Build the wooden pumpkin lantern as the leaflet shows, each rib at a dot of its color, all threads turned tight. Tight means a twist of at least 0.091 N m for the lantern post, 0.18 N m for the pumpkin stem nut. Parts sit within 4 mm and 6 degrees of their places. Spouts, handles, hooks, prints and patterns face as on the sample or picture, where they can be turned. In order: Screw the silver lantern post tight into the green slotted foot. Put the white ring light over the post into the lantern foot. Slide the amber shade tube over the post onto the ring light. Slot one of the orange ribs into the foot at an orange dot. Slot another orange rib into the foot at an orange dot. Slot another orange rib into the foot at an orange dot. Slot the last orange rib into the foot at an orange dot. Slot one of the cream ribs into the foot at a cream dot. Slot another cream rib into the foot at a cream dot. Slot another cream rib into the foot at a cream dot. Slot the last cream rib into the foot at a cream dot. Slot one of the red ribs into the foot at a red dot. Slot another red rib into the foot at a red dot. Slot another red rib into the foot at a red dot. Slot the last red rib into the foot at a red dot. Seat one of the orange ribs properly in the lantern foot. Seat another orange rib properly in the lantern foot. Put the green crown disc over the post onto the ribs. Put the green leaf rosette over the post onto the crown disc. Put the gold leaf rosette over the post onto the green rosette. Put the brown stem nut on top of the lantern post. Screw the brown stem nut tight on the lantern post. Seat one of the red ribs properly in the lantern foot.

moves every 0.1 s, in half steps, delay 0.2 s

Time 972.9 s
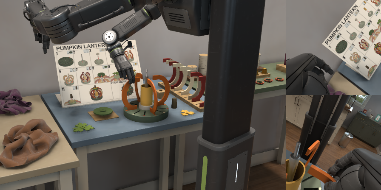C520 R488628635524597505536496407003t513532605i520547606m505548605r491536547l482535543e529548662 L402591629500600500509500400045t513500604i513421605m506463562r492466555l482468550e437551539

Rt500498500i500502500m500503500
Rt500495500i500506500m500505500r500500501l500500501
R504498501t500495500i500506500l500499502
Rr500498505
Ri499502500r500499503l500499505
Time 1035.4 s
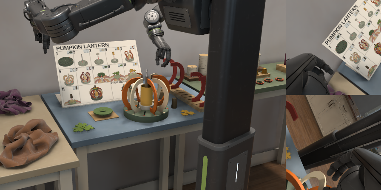C520 R523610646481596482569501427019t513524604i520555605m505555605r492534555l482533550e567529694 L402591629500600500509500400045t513500604i513421605m506463562r492466555l482468550e437551539

R627516570502526494500e653510496
R627526570502526494500e648516485
R629536571502524494500e638516476
R626538570502524494500e625508470
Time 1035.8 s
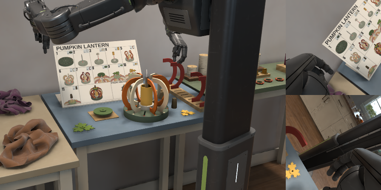C520 R542610657480597486558500418019t513524604i520555605m505555605r492534555l482533550e591526697 L402591629500600500509500400045t513500604i513421605m506463562r492466555l482468550e437551539

R617538565502522494500e608510467
R598538556503520497500e587516467
R570540539503514497500
R543540523
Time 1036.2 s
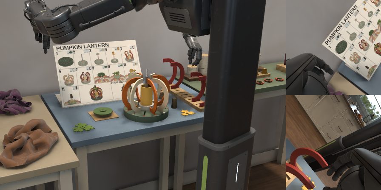C520 R561616668480597489547500412019t513524604i520555605m505555605r492534555l482533550e612528693 L403591629500600500509500400045t513500604i513421605m506463562r492466555l482468550e437551539

R522528511
hold
hold
hold
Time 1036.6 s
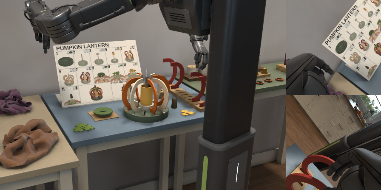C520 R567621672481598491543500410019t513524604i520555605m505555605r492534555l482533550e619531690 L403591629500600500509500400045t513500604i513421605m506463562r492466555l482468550e437551540

hold
R501518496500502500500
R501536496
R501544496e480526505
R501540496e485528502
